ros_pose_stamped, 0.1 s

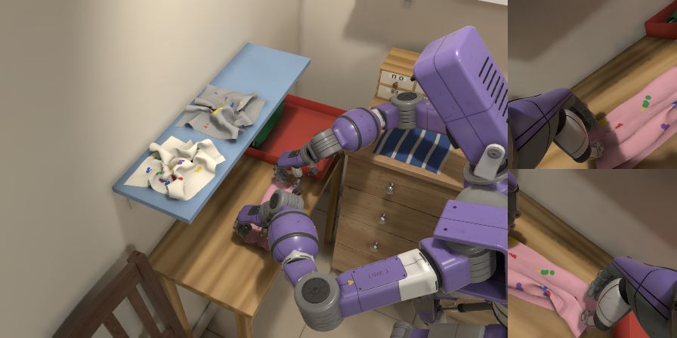R 608 -23 46, 1 1 -100, 100 8 1, 25, tips 15 28 124, 21 67 125, 4 68 125, -12 69 122. L 602 188 42, 0 0 -100, -100 -8 0, 25, tips 15 -27 124, 21 -67 125, 4 -68 125, -13 -68 122. Base. Camera 145 840 1168, 38 -56 -73, -85 -53 -4
right_pose: {position: {x: 0.6080, y: -0.0234, z: 0.0463}, orientation: {x: -0.679, y: -0.734, z: -0.005, w: 0.000}}
right_gripper: {position: 0.0246}
right_thumb: {thumb_x: 0.0153, thumb_y: 0.0281, thumb_z: 0.1238}
right_index: {index_x: 0.0212, index_y: 0.0670, index_z: 0.1250}
right_middle: {middle_x: 0.0038, middle_y: 0.0682, middle_z: 0.1251}
right_ring: {ring_x: -0.0124, ring_y: 0.0685, ring_z: 0.1219}
left_pose: {position: {x: 0.6022, y: 0.1878, z: 0.0422}, orientation: {x: 0.736, y: -0.677, z: 0.003, w: 0.001}}
left_gripper: {position: 0.0253}
left_thumb: {thumb_x: 0.0153, thumb_y: -0.0271, thumb_z: 0.1239}
left_index: {index_x: 0.0213, index_y: -0.0667, index_z: 0.1253}
left_middle: {middle_x: 0.0040, middle_y: -0.0681, middle_z: 0.1250}
left_ring: {ring_x: -0.0129, ring_y: -0.0684, ring_z: 0.1218}
base: {forward: 0.0000, left: 0.0000, turn_left: 0.000}

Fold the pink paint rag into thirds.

right_pose: {position: {x: 0.6087, y: -0.0230, z: 0.0464}, orientation: {x: -0.678, y: -0.735, z: -0.004, w: 0.001}}
right_gripper: {position: 0.0274}
right_thumb: {thumb_x: 0.0154, thumb_y: 0.0255, thumb_z: 0.1245}
right_index: {index_x: 0.0212, index_y: 0.0687, index_z: 0.1249}
right_middle: {middle_x: 0.0038, middle_y: 0.0684, middle_z: 0.1252}
right_ring: {ring_x: -0.0125, ring_y: 0.0685, ring_z: 0.1219}
left_pose: {position: {x: 0.6027, y: 0.1880, z: 0.0419}, orientation: {x: 0.736, y: -0.677, z: 0.002, w: 0.001}}
left_gripper: {position: 0.0275}
left_thumb: {thumb_x: 0.0148, thumb_y: -0.0257, thumb_z: 0.1243}
left_index: {index_x: 0.0215, index_y: -0.0679, index_z: 0.1255}
left_middle: {middle_x: 0.0040, middle_y: -0.0685, middle_z: 0.1251}
base: {forward: 0.0001, left: 0.0000, turn_left: 0.000}
